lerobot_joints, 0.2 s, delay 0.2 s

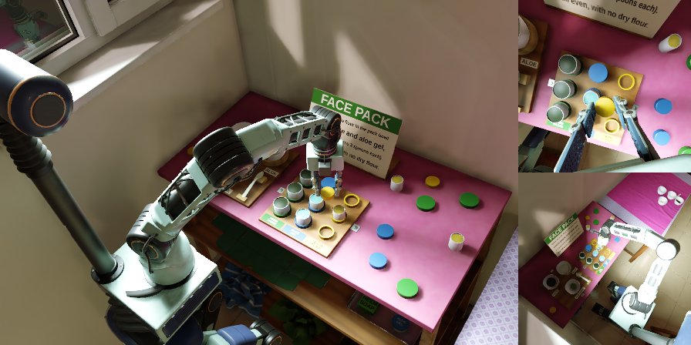R joints 71 37 60 104 -33 56 -31, 473 -200 97, 8 5 -100, 53 -85 0, 41. Torso joints 283. Base. Camera -272 -727 1146, 47 51 -72, 62 -77 -13
{"j1.pos": 71.3, "j2.pos": 36.6, "j3.pos": 59.7, "j4.pos": 104.5, "j5.pos": -33.1, "j6.pos": 55.7, "j7.pos": -31.1, "grip.pos": 29, "t1.pos": 283.0, "forward.pos": 0.0, "left.pos": 0.0, "turn_left.pos": 0.0}

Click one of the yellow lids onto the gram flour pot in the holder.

{"j1.pos": 73.3, "j2.pos": 40.1, "j3.pos": 57.2, "j4.pos": 103.4, "j5.pos": -36.6, "j6.pos": 53.9, "j7.pos": -31.9, "grip.pos": 24, "t1.pos": 282.7, "forward.pos": 0.0, "left.pos": -0.1, "turn_left.pos": 0.0}
